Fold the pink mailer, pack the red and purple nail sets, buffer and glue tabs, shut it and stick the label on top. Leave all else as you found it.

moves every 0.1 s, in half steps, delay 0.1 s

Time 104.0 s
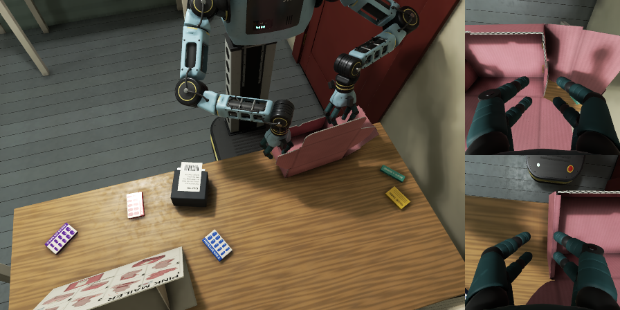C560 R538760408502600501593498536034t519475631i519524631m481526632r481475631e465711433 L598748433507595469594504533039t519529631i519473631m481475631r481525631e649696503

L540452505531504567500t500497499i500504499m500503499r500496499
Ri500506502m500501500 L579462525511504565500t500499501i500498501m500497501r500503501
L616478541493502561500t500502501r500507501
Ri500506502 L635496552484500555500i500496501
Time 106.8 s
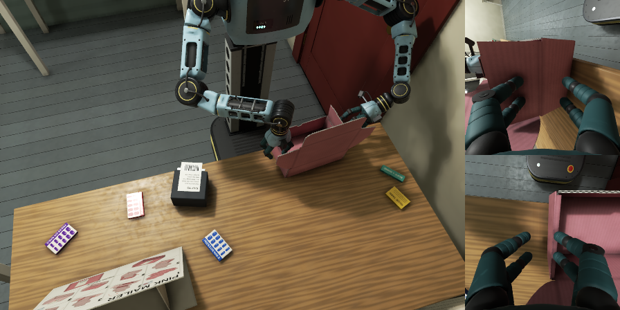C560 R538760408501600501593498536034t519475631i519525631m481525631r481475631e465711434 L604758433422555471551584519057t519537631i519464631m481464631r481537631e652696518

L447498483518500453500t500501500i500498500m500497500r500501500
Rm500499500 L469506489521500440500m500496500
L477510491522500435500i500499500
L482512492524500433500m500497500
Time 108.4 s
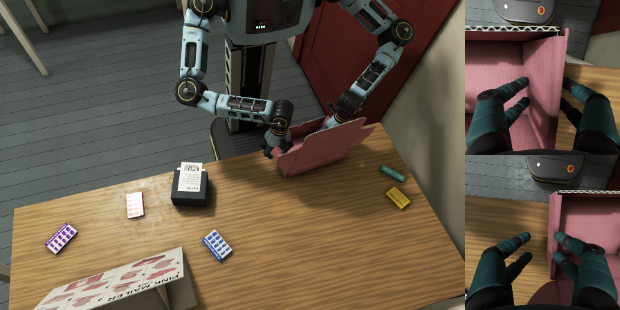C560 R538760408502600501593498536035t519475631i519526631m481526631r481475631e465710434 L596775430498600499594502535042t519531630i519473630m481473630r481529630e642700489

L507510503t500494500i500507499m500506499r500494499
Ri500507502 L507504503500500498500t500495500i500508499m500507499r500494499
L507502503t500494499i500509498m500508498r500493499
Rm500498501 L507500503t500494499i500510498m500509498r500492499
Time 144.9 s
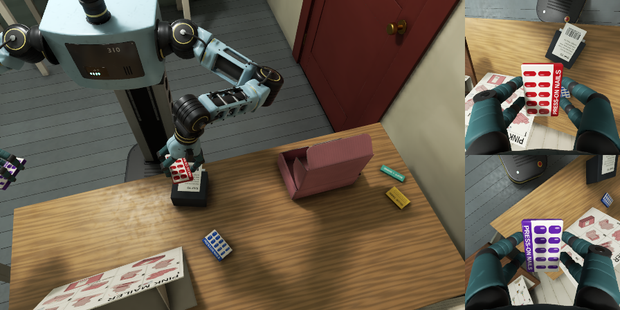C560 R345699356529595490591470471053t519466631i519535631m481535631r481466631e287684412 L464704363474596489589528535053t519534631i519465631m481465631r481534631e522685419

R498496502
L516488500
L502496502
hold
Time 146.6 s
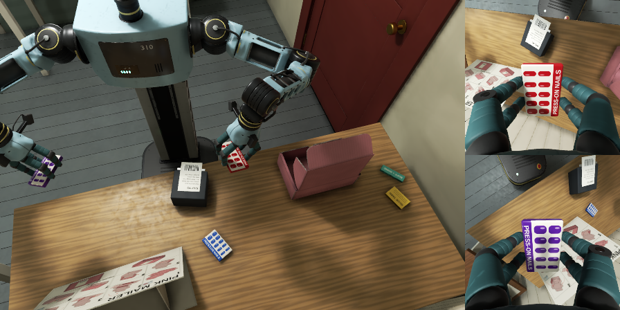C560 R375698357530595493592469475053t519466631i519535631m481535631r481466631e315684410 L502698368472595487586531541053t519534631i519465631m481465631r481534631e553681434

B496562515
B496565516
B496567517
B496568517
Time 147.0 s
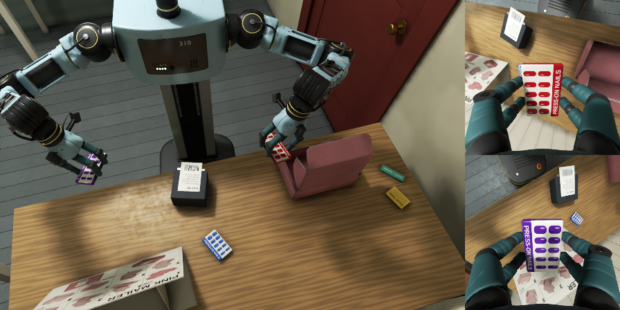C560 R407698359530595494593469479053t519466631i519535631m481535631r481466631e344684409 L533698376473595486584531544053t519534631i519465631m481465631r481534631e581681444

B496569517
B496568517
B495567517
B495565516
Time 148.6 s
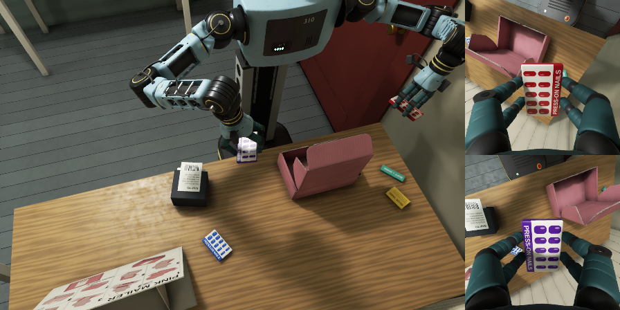C560 R509698375531595499595469494053t519466631i519535631m481535631r481466631e439684416 L632698411475595482577531556053t519534631i519465631m481465631r481534631e668682485

hold
hold
hold
hold
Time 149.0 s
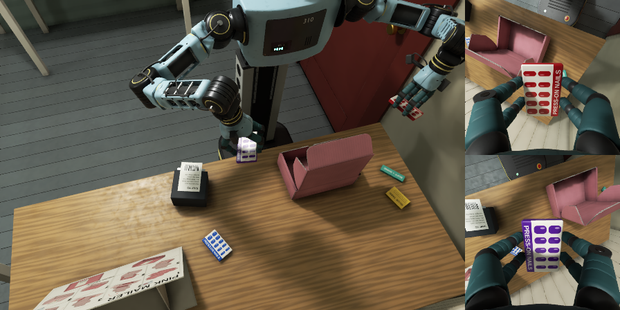C560 R508698375531595499595469494053t519466631i519535631m481535631r481466631e439684416 L631698411475595482577531556053t519534631i519465631m481465631r481534631e668681485

hold
hold
hold
L474540512500510490500
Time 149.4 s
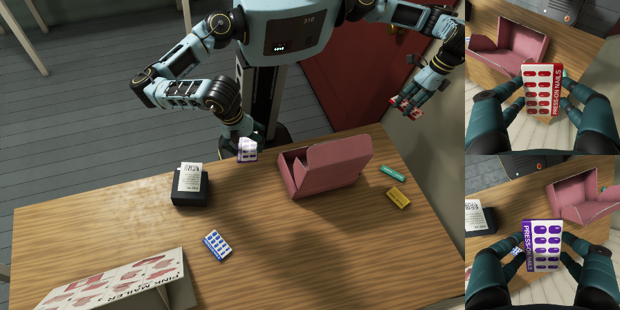C560 R509698375531595499595469494053t519466631i519535631m481535631r481466631e439684416 L632698411475595482577531556053t519534631i519465631m481465631r481534631e668681485

L452582523499520480500
L434612533500526473500
L430620534502528471500
L428622535502528471500
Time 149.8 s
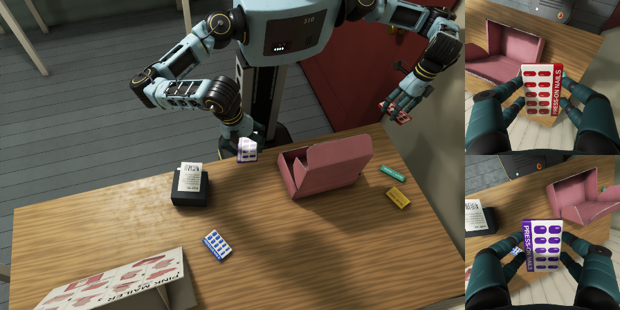C560 R509698375531595499595469494053t519466631i519535631m481535631r481466631e439684416 L626709414483597484584523549053t519534631i519465631m481465631r481534631e668684486

L426622535502530471500
L425618531500528473500
L421610524499526476500
L407590496498516482500
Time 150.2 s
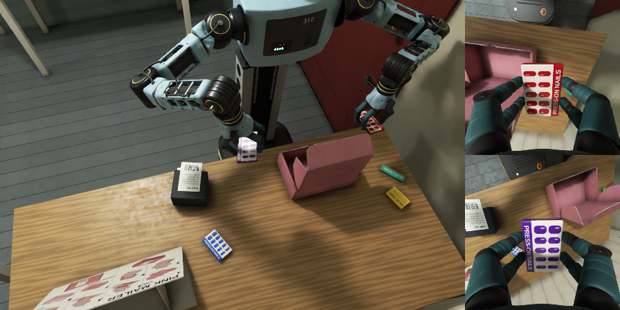C560 R509698375531595499595469494053t519466631i519535631m481535631r481466631e439684416 L614731419498599487594507534053t519534631i519465631m481465631r481534631e665692482

L391568469496508491500
L380554449495502497500
L384552442494502499500
L421564442496500501500
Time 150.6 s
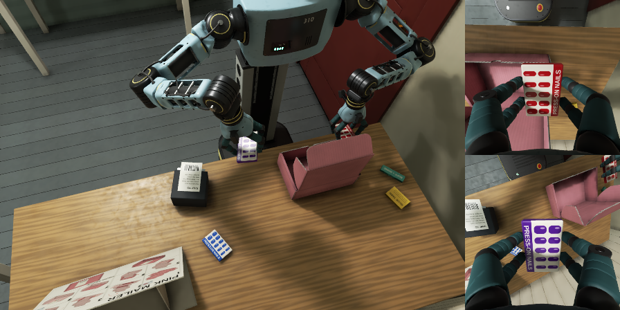C560 R509698375531595499595469494053t519466631i519535631m481535631r481466631e439684416 L596745416505599485596500527053t519534631i519465631m481465631r481534631e654704468

L465578446498500500500
L499590457504500501500
L509594467507500505500
L510594479512500506500
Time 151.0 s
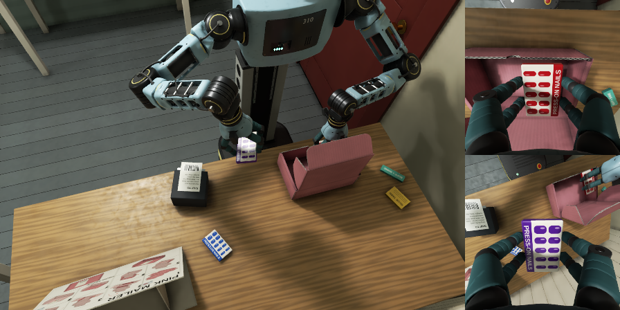C560 R508698375531595499595469494053t519466631i519535631m481535631r481466631e439684416 L586757406505599485596499527053t519534631i519465631m481465631r481534631e645711460

L508590488513500505500
L505578495513498505500
L504562499513498505500
L504540499512498506500
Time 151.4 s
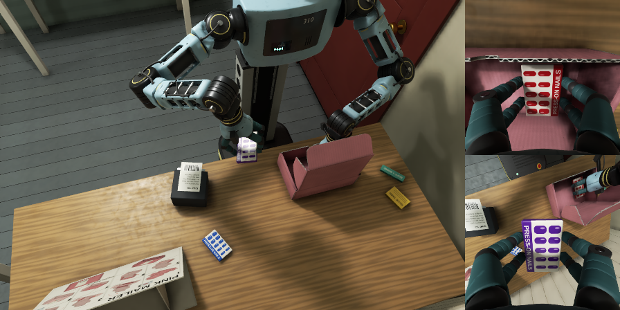C560 R509698375531595499595469494053t519466631i519535631m481535631r481466631e439684416 L587773403502600493596499527053t519534631i519465631m481465631r481534631e641714460

R506504507498498500500 L504522499509500504500t500493499i500513498m500512498r500489499
R529536528495492507500 Lt500497500i500504500m500504500r500496500
R555574551491484516500 Lt500501500i500499500m500499500r500501500
R573600570488478521500 Lt500503500i500496500m500497500r500503500
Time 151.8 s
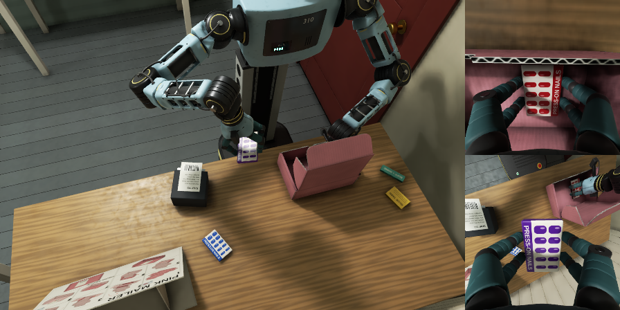C560 R510699376530595498595470495053t519466631i519535631m481535631r481466631e439684416 L587779403500600500596500527053t519535631i519465631m481465631r481535631e639716460

R581608576486476522500 L503496503t500505500i500495500m500495500r500505500
R583610578486474522500 L503476503491500498500t500509500i500492500m500492500r500508500
R581612578486474522500 L501448506483500496500t500506500i500494500e523482503
R582612580487474523500 L498408511478500493500i500497500m500496500r500504500
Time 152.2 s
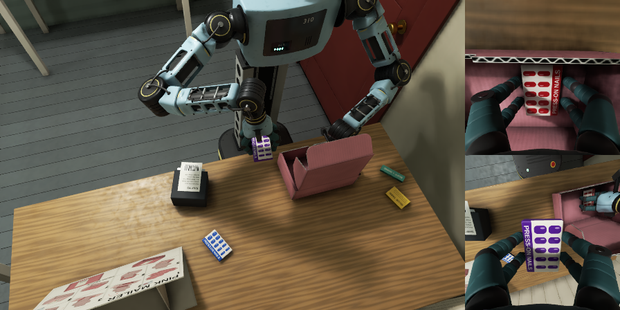C560 R522718388517598494598483510053t519466631i519535631m481535631r481466631e445692413 L588778403500600499596500527063t519540631i519460631m481461631r481539631e640715460

R585608577486476522500m500484497r500514498e587550468 L496378519478500493500
R598594564487482515500e603538465 L492366537483500496500
R615578546490488508500e618534467 L498370554489500496500
R632566530491494504500e632534474 L537396563
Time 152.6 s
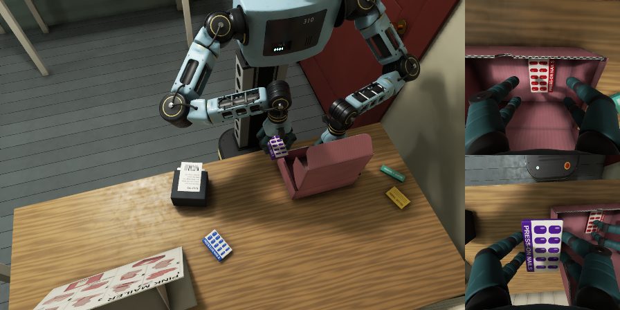C560 R537737400506599488597497524053t519466631i519535631m481535631r481466631e460701407 L587759406504599486596500527070t519543631i519457631m481457631r481543631e645710461

R635560519 L581422568502500500500
R613568499 L613438567506500501500
R581578480 L627448562509500502500t500501500i500499500m500499500r500501500
R546592467502500498500 L626468523511500504500
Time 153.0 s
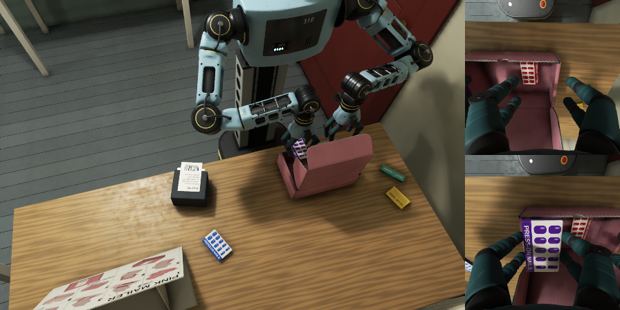C560 R559749403503599485596501527053t519466631i519534631m481534631r481465631e482706404 L598744416504599484596501527070t519543631i519457631m481457631r481543631e656703470

R520598463506500499500 L622488477514500507500
R506602470512500499500 L618502441515500511500
R499600480517500502500 L617506426515500511500
R498584490517500502500 L613512421513496511500
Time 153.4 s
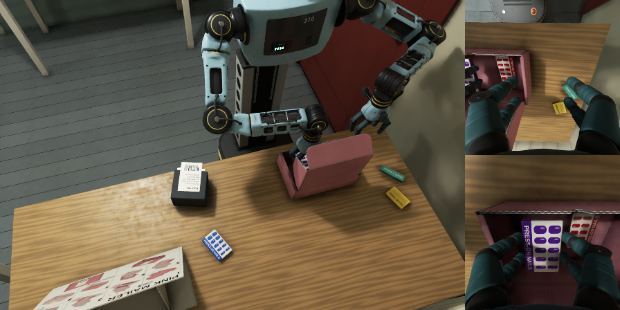C560 R565765398503599488596501527053t519466631i519534631m481534631r481465631e487711406 L619740416500600491596503527071t519544631i519456631m481456631r481544631e664694482

R497564497515500503500 L607518419510492508500
R498540498513502501500 L588530408507482503500
R496522499509502502500t500508499i500487498m500489498r500511499 L569542396503472497500
R496510499t500503500i500496500m500496500r500504500 L557550389502464491500
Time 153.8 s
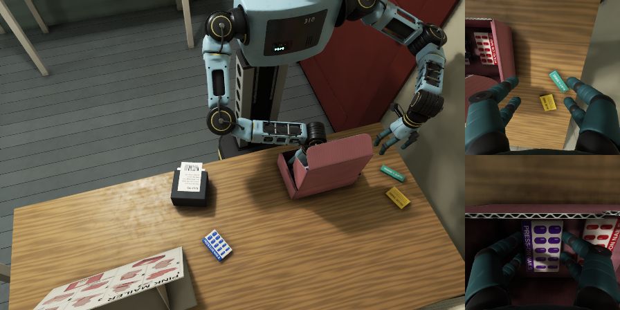C560 R566777397500600498596500527053t519466631i519534631m481534631r481465631e490714409 L638744401493600498595507531071t519544631i519456631m481456631r481544631e662695476

R496504499502500500500t500499500i500501500m500501500r500499500 L552552384502462489500
Rt500497500i500503500m500503500r500497500 L552554384502462489500
R498496500t500495500i500505500m500505500r500495500 L547550391500464490500
R496476501491500498500t500492500i500508500m500508500r500492500 L532534425500474492500
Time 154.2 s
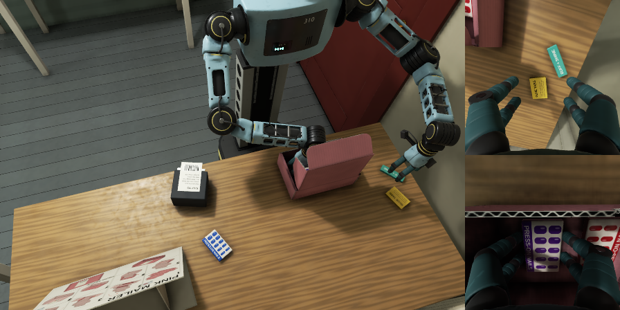C560 R565779397500600500596500527056t519464631i519536631m481536631r481464631e490714409 L648753382496600500586503551071t519544631i519456631m481456631r481544631e652697458

R497448505485500495500t500493500i500506500m500506500r500492500 L514516462498486492500
R494406512478500493500t500496500r500496500
R494376520476500493500t500499500i500501500
R487364534481500496500
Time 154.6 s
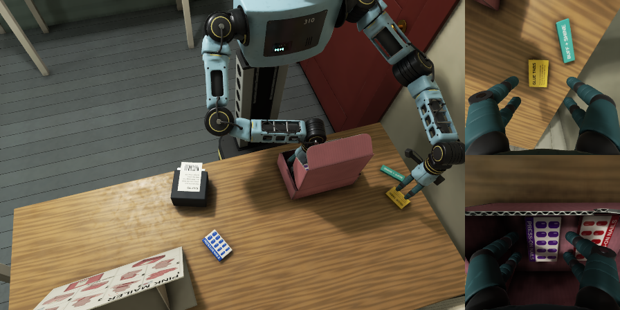C560 R565771397503600493596500527070t519457631i519543631m481543631r481457631e487713408 L652757372499600501580500560071t519544631i519456631m481456631r481544631e643696448

R473370545489500498500e485464477
R434396533
R395422516502500502500
R366440497505500503500
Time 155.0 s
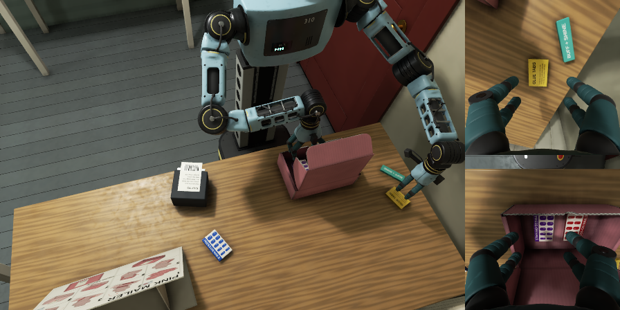C560 R561749403505599484596499527070t519457631i519543631m481543631r481457631e483707404 L652757372500600500580500560071t519544631i519456631m481456631r481544631e644696448

R358448487508502500500t500506500i500495500m500495500r500506500
R370458470512508489500t500510500r500510500
R389470451519516473500t500505500i500495500m500495500r500505500
R402478436522522462500t500505500i500495500m500495500r500505500
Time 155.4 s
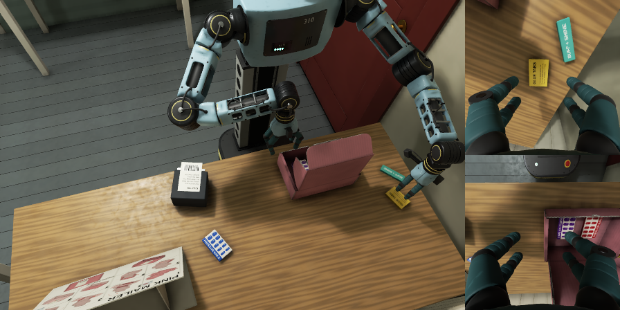C560 R539740401508599487596496526063t519461631i519540631m481540631r481461631e460701407 L652757372500600500580500560071t519544631i519456631m481456631r481544631e644696448

R406480429523526458500t500503500i500495500m500495500r500504500
R408480429523526456500i500495500m500495500
R413480432519524457500t500504499i500495499m500494499r500506499
R440484450511518469500t500501500i500499500m500499500r500501500
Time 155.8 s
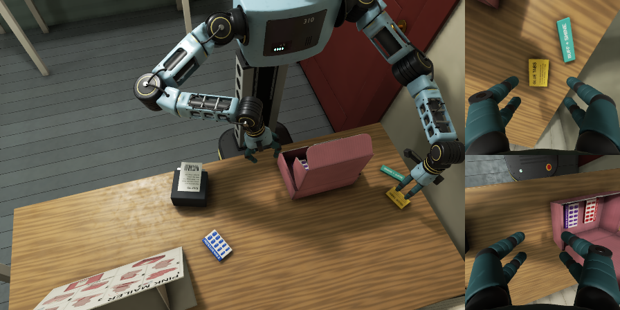C560 R523737390530595499595471510053t519466631i519535631m481535631r481466631e436691421 L652757372500600500580500560071t519544631i519456631m481456631r481544631e644696448

R468490475i500499500m500499500
hold
hold
hold
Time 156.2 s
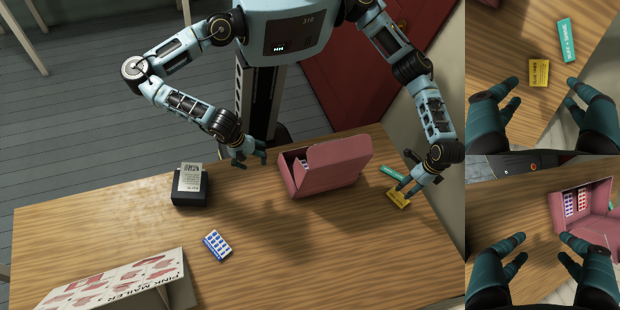C560 R515734384543590501590457501050t519467631i519533631m481533631r481468631e430684428 L652757372500600500580500560071t519544631i519456631m481456631r481544631e643696448

hold
hold
R500498502
L501498504
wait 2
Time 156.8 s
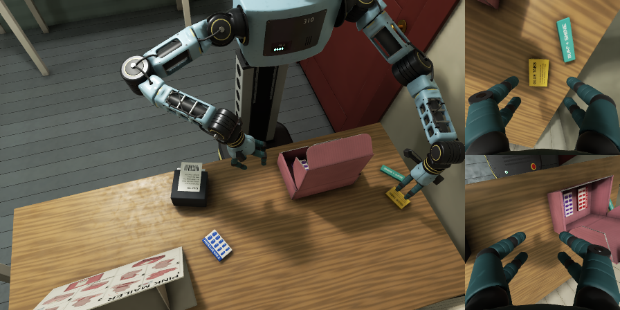C560 R516734384542591500591458501050t519467631i519533631m481533631r481467631e430684428 L652757372500600500580500560071t519544631i519456631m481456631r481544631e644696448

hold
L495522503
L488546503500502500500
L482566502
L482572500t500494500i500506500m500505500r500494500
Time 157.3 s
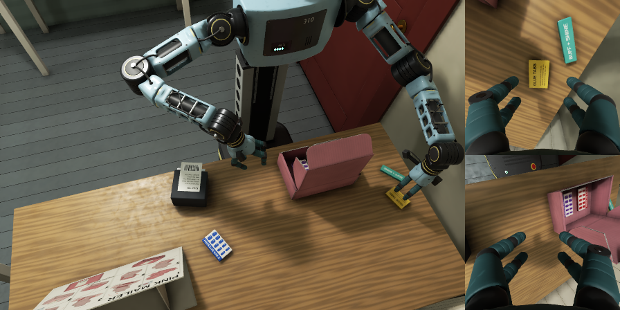C560 R516734384542591500591458501050t519467631i519533631m481533631r481467631e430684428 L651760372500600500580500560071t519544631i519456631m481456631r481544631e643697448

L486578501498502500500t500488500i500512500m500512500r500488500
L493580504t500488500
L499566504t500489500i500512500m500512500r500488500
L501544504t500497500i500504500m500504500r500496500
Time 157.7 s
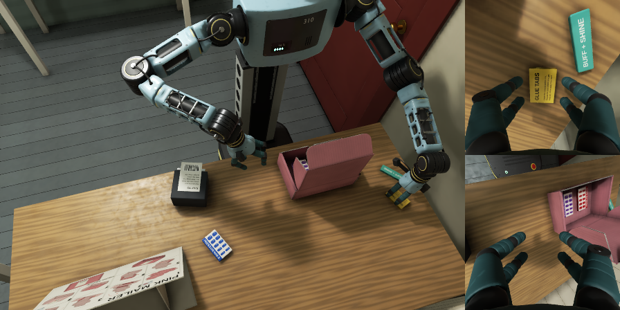C560 R516734384542591500591458501050t519467631i519533631m481533631r481467631e430684428 L649774372500600500581500559053t519534631i519465631m481464631r481535631e637701446

L500522502500500498500t500494499i500509498m500509498r500491498
L499510504t500498500i500503500m500503500r500497500
Lt500494499i500509498m500509498r500491498
Lt500490498i500515497m500514497r500486497
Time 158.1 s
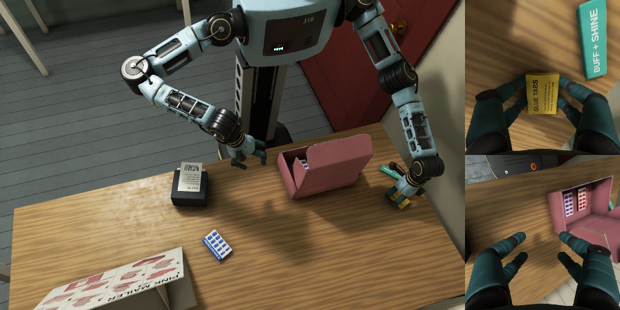C560 R515734384542591500591458501050t519467631i519533631m481533631r481467631e430684428 L649779372500600500581500559046t519531631i519469631m481469631r481531631e633702443

Lt500489497i500517496m500516496r500483496
Lt500489498r500484497
L501502504m500515497
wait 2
L501500504
L501488504
L501472504
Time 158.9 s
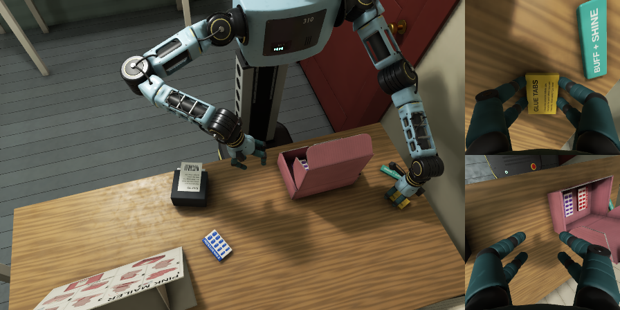C560 R515734384542591500591458501050t519467631i519533631m481533631r481467631e430684428 L649779372500600500581500559044t519530630i519469631m481470631r481530631e633702443

L500458502
L498452509500502500500
L488446536498512502500e562498549
L475440569499522504500e586502583
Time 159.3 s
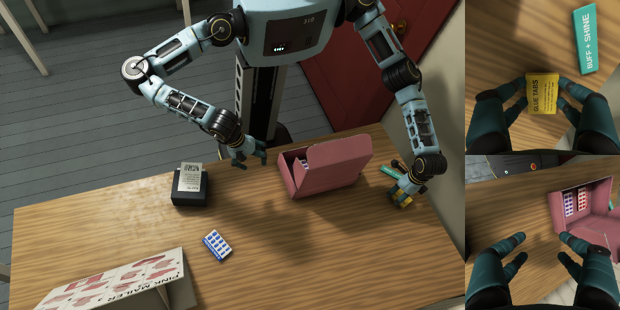C560 R516734384542591501591458501050t519467631i519533631m481533631r481467631e430684428 L649774372501600500581500559044t519530631i519469631m481469631r481530631e637701446

L465432600499530504500e595500604
L459426616501536504500e585490606
L456424621501538506500
L454424621501540506500
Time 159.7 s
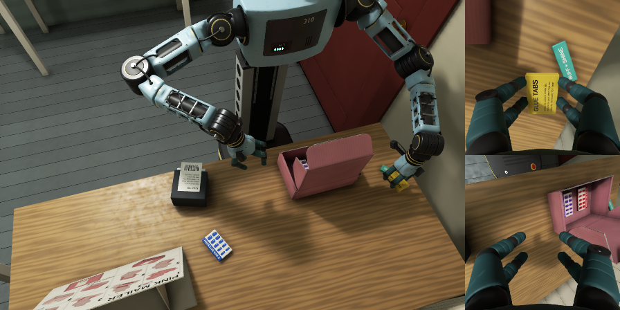C560 R516734384542591501591458501050t519467631i519533631m481533631r481467631e430684428 L644763385500600498589501546044t519530631i519469631m481469631r481530631e653701462

L442426614498532502500
L425426603495520497500
L409430594490508494500
L401432588488502492500
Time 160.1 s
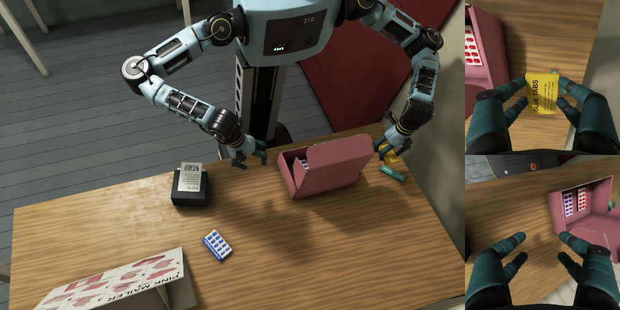C560 R516734384542591501591458501050t519467631i519533631m481533631r481467631e430684428 L634750404499600495596502528044t519530631i519469631m481470631r481530631e662696478

L423448567
L455470539
hold
hold
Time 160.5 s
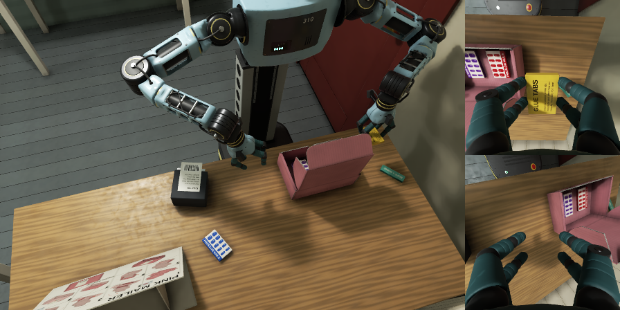C560 R515734384543591501591457501050t519467631i519533631m481533631r481467631e430684428 L621741416503599489596500527044t519530631i519469631m481469631r481530631e664694483

L498498502500500500500
hold
L498498502500500500500
L488498511
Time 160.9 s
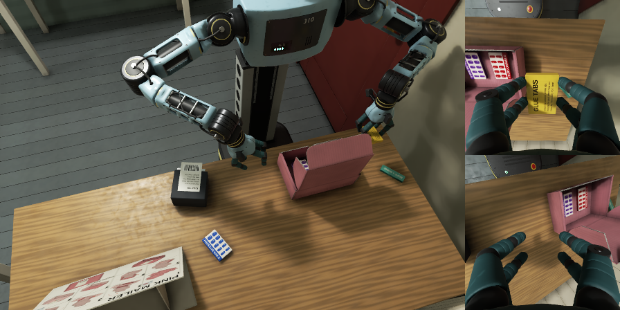C560 R516734384542591501591458501050t519467631i519533631m481533631r481467631e430684428 L620740416503599490596500527044t519530631i519469631m481469631r481530631e664694483

L452496533496502499500
L416498546493504497500
L391512527491504498500
L382526496494502499500
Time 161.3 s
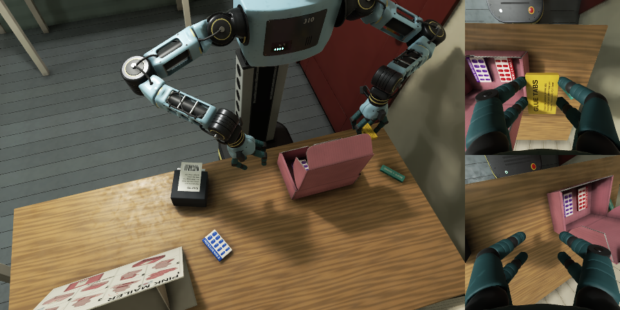C560 R516734384542591501591458501050t519467631i519533631m481533631r481467631e430684428 L614740420504599488596500526044t519530631i519469631m481469631r481530631e664695482

L379540466
L386548450496500501500
L414558446
L445570449
